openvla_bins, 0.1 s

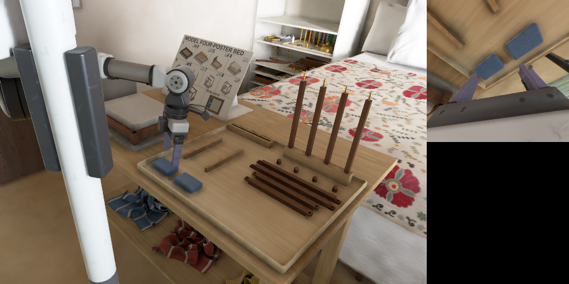R -124 34 936, -17 89 42, 35 45 -82, 90. Base. Camera 571, 5 -87 -49

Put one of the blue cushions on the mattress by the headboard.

123 126 132 130 107 120 208 128 128 128
